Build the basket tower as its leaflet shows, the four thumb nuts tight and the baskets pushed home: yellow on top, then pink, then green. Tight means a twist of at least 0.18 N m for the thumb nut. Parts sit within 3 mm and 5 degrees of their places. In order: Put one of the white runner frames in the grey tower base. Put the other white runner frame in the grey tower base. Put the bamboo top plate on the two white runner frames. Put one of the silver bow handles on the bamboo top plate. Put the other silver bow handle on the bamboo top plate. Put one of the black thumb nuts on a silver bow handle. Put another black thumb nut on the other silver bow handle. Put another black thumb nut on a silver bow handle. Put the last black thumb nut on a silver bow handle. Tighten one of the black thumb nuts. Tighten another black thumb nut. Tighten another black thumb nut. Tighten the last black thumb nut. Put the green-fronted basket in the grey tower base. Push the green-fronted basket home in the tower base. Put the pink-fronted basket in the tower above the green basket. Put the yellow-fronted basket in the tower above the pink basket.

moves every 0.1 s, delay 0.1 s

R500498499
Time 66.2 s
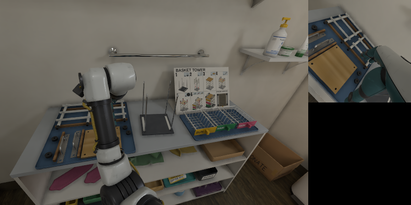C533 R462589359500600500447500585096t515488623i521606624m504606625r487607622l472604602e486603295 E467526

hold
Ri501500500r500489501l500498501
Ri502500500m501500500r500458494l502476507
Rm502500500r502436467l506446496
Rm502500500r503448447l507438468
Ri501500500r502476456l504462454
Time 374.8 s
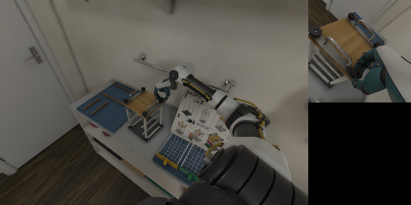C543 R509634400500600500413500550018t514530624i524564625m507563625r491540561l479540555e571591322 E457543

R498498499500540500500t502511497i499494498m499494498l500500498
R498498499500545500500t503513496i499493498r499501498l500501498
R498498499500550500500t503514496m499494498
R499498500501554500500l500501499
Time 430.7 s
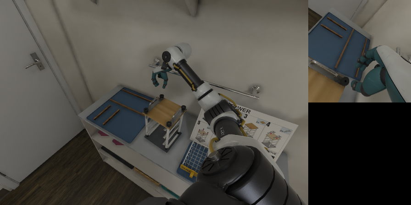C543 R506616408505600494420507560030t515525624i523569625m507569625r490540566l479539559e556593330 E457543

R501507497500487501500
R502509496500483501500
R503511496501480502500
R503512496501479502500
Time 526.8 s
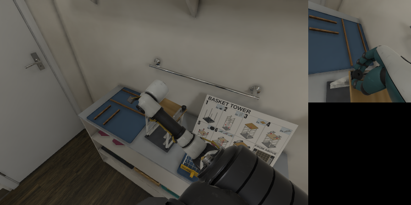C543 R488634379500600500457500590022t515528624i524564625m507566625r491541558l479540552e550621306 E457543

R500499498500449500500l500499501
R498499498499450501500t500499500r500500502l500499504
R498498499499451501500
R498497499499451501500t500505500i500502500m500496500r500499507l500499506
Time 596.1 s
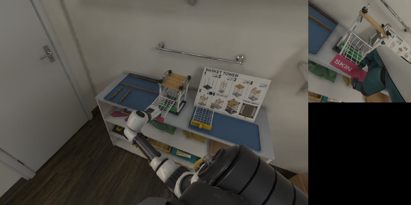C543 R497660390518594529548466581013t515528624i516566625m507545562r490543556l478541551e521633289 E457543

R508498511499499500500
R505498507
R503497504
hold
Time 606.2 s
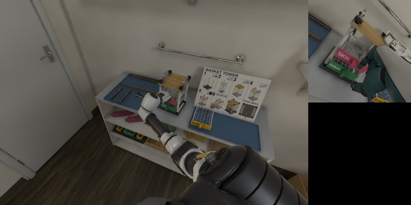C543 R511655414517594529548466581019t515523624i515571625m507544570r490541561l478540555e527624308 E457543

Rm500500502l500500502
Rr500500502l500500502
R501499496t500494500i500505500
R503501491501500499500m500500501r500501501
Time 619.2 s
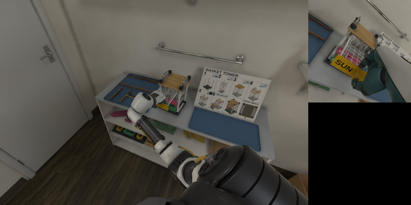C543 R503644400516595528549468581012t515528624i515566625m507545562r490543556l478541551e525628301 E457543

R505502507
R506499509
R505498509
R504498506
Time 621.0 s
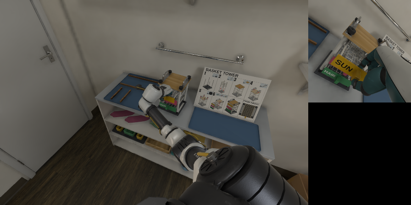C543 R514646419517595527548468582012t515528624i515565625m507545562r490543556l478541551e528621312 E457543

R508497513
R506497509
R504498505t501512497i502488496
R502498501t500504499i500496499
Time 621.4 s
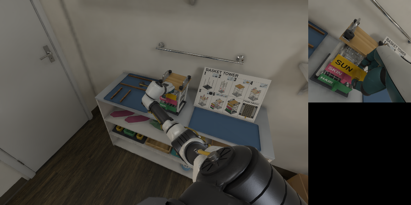C543 R517646425517595527548468581012t515528624i515565625m507545562r490543556l478541551e528618316 E457543

Rt500499500i500501500
Rt500497500i500503500
Rt500496500i500504500
hold
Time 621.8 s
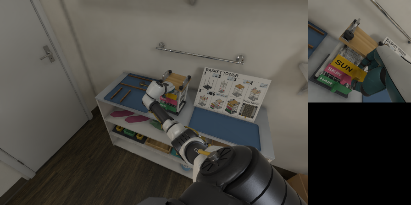C543 R518646425517595527548468581016t515525624i515568625m507545562r490543556l478541551e528617317 E457543

Rm500499502r500499501l500499501
Ri500501500m500499506r500499502l501498503
Rm500500507r500498506l501498505
Rm500500506r500499504l500499504
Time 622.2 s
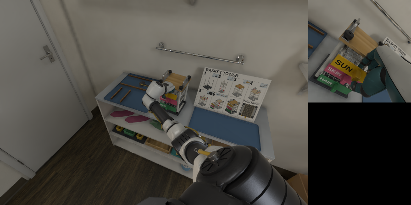C543 R518646425517595527548468581019t515523624i515570625m507544566r490542557l479540553e528617317 E457543

Rm500500506r500497504
Rm500499504r500498504l500500502
R500498499m500499503
Rl501500502
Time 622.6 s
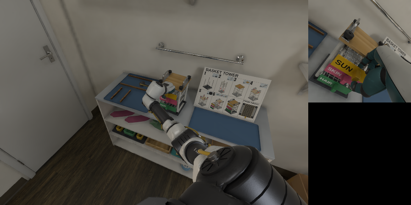C543 R518646425517595527548468581019t515523624i515571625m507543573r490539563l478539556e528617317 E457543

R500494499m500500501r500501501
R500488498r500501501l500500502
R497484493r500501501l500500502
R492486484r500501501
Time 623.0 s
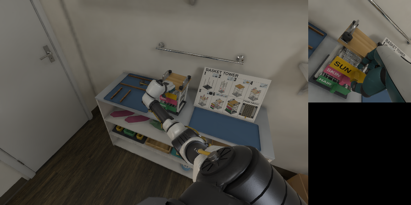C543 R518644425517595528548468581019t515523624i515571625m507543574r490540565l478539559e528617317 E457543

R487493476501500500500r500500501
R484502471501500499500
R487511476501500499500
R493519488
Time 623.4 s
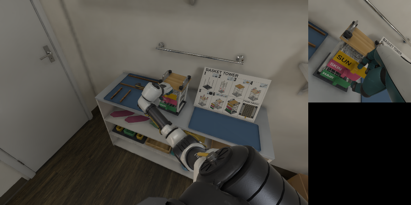C543 R512643416518594529548466581019t515523624i515571625m507543574r490540566l478539560e529621312 E457543

R501518501
R506510509
R508502512
R507498511
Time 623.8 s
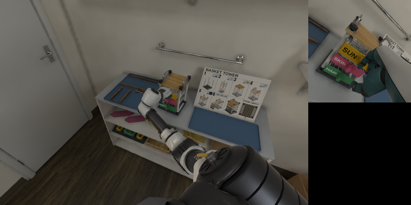C543 R513649417518594529548466581019t515523624i515571625m507543574r490540566l478539560e528622310 E457543

R505498507
R502498503
hold
hold
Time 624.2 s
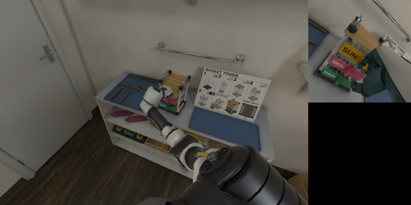C543 R515649420518594529548466581019t515523624i515571625m507543574r490540566l478539560e528621312 E457543

R500498498
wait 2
R500498500
R501498502
R502498503
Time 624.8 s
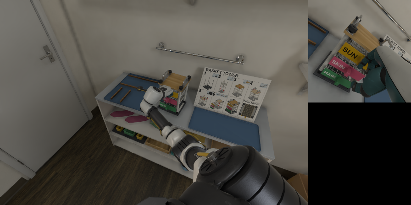C543 R515649420518594529548466581019t515523624i515571625m507543574r490540566l478539560e528621313 E457543

R502498502
R502498502
R502498502
hold
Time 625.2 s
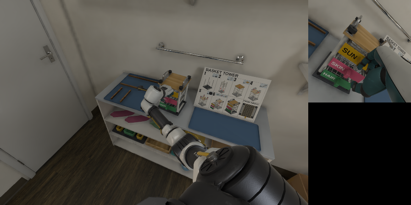C543 R516649422518594529548466581018t515523624i515568625m507543574r490540566l478539560e528620314 E457543

R500499499i500504500
Ri500505501
Ri500506501
hold
Ri499506501
hold
R499498497i499507500
R495496490
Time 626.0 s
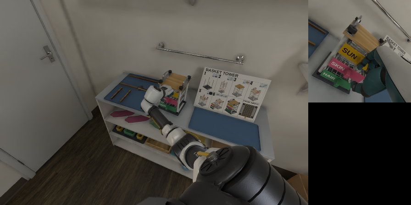C543 R516649421518594529548466581018t515523624i515569626m507543574r490540566l478539560e528620314 E457543

R490492481
R484489472i500499500
R481488467i500496500
R483489470
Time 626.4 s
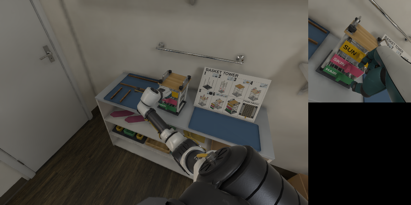C543 R511647413518594529548466581021t515523624i515574625m507543574r490540566l478539560e528623309 E457543

R488492478
R494495489
hold
hold
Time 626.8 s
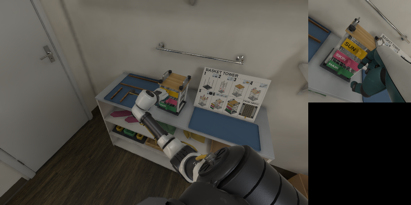C543 R507644406518594529548466581020t515523624i515571625m507543574r490540566l478539560e527626305 E457543

hold
hold
hold
hold
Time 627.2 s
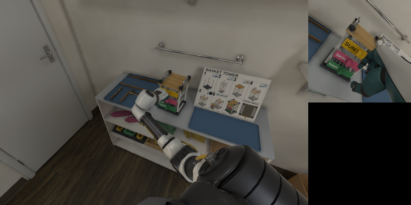C543 R507644406518594529548466581020t515523624i515571625m507543574r490540566l478539560e527626305 E457543

hold
hold
hold
hold
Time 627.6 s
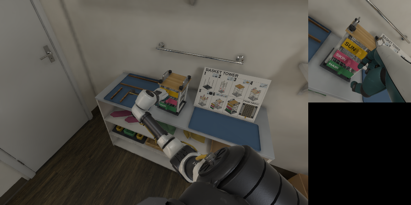C543 R507644406518594529548466581020t515523624i515571625m507543574r490540566l478539560e527626305 E457543

done
